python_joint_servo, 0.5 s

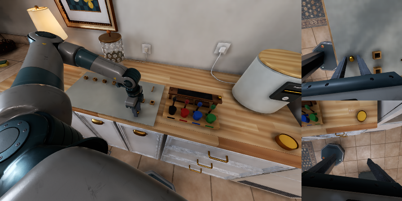R joints 157 78 -129 129 -63 103 -130, 370 -425 1226, 0 0 -100, 0 -100 0, 128. L joints 96 62 -117 136 -105 73 0, 411 303 938, 0 0 -100, 97 25 0, 40. Torso joints 782. Base. Head 30 50. Camera 121 38 1503, 56 32 -77, 50 -87 0
right.servo_j([2.740, 1.358, -2.254, 2.250, -1.108, 1.801, -2.276])
right.gripper.move(0.128)
left.servo_j([1.668, 1.087, -2.043, 2.373, -1.826, 1.266, -0.006])
left.gripper.move(0.040)
torso.move(0.782)
base.move(0.000, 0.000, 0.000)
head.move(0.523, 0.870)

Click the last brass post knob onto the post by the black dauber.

right.servo_j([2.738, 1.360, -2.255, 2.252, -1.111, 1.799, -2.275])
left.servo_j([1.687, 1.086, -2.044, 2.379, -1.810, 1.272, -0.005])
left.gripper.move(0.000)
torso.move(0.783)
